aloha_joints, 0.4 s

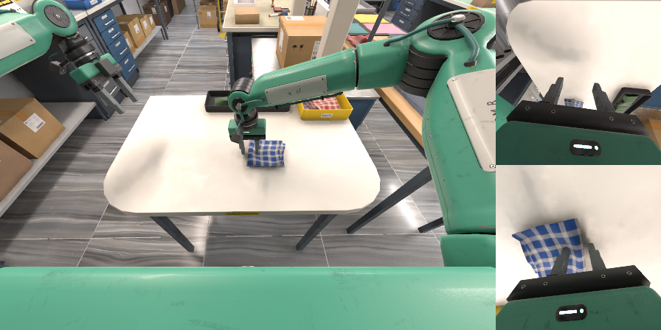R joints 106 12 -115 94 -77 73 81, 559 -7 19, -1 -9 -100, 9 99 -9, 39. L joints 105 58 -97 82 120 -93 108, 615 367 169, -13 -37 -92, 98 -16 -7, 59. Torso joints 526. Base. Head 0 52. Camera 131 2 490, 61 0 -79, 0 -100 0
[1.827, 1.007, -1.699, 1.438, 2.092, -1.626, 1.882, 0.54, 1.842, 0.217, -2.011, 1.648, -1.338, 1.273, 1.418, 0.35, 0.526, 0.000, 0.000, 0.000, -0.001, 0.908]

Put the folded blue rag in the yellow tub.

[1.826, 1.007, -1.699, 1.437, 2.092, -1.626, 1.882, 0.54, 1.830, 0.221, -2.016, 1.648, -1.347, 1.259, 1.417, 0.31, 0.526, 0.000, 0.000, 0.000, -0.001, 0.908]
